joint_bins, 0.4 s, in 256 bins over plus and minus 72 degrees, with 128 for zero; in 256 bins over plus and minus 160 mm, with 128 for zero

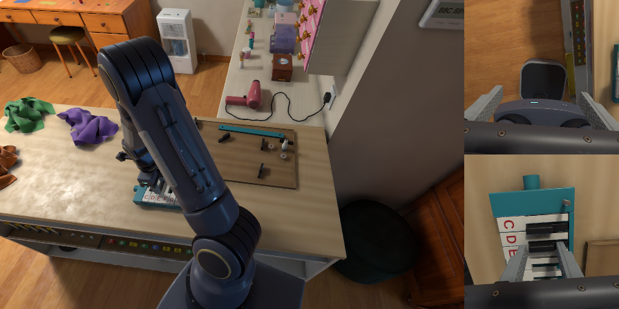R joints 5 35 -26 111 -8 28 -34, 394 -361 834, 0 0 -100, 27 -96 0, 42. L joints -37 18 3 87 -16 89 42, 375 43 1175, 0 0 -100, 0 -100 0, 110. Torso joints 529. Base. Head -68 52. Camera 1 -71 1536, 23 -57 -79, -93 -37 0

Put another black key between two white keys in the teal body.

142 110 126 132 125 136 111 108 128 128 128 128 128 128 128 255 128 128 128 128 128 128
